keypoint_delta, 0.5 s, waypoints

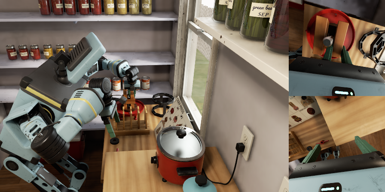R -125 635 924, 26 97 -2, -7 0 -100, 110. L -83 829 1625, -3 97 26, 100 0 10, 25. Base. Camera 1004, 0 46 89, 100 -1 0

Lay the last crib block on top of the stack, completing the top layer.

R500500500 L500500497511500502491500500 B500500500
